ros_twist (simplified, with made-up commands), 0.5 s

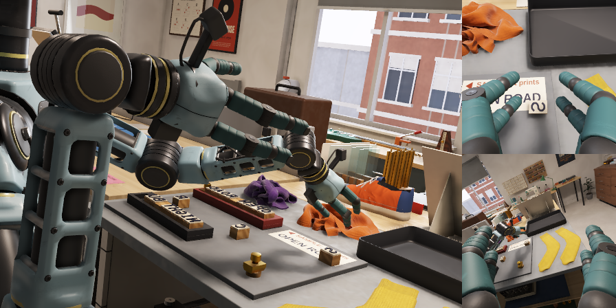R 383 -295 397, 85 51 -12, 44 -82 -38, 112, tips 19 -66 131, 19 66 131, -19 66 131, -19 -66 131. L 739 196 137, 66 33 -67, 45 -89 0, 48, tips 19 32 131, 19 -32 131, -19 -31 131, -19 31 131. Base. Camera 232 -885 458, 21 96 -19, 97 -19 13

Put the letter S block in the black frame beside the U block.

right_twist: {linear: {x: 0.000, y: 0.000, z: 0.000}, angular: {x: 0.00, y: 0.00, z: 0.00}}
right_gripper: {position: 0.112}
right_thumb: {thumb_x: 0.000, thumb_y: 0.000, thumb_z: 0.000}
right_index: {index_x: 0.000, index_y: 0.000, index_z: 0.000}
right_middle: {middle_x: 0.000, middle_y: 0.000, middle_z: 0.000}
right_ring: {ring_x: 0.000, ring_y: 0.000, ring_z: 0.000}
left_twist: {linear: {x: 0.001, y: 0.003, z: -0.118}, angular: {x: 0.00, y: 0.00, z: 0.00}}
left_gripper: {position: 0.048}
left_thumb: {thumb_x: 0.000, thumb_y: 0.000, thumb_z: 0.000}
left_index: {index_x: 0.000, index_y: 0.000, index_z: 0.000}
left_middle: {middle_x: 0.000, middle_y: 0.000, middle_z: 0.000}
left_ring: {ring_x: 0.000, ring_y: 0.000, ring_z: 0.000}
cmd_vel: {linear: {x: 0.000, y: 0.000}, angular: {z: 0.000}}
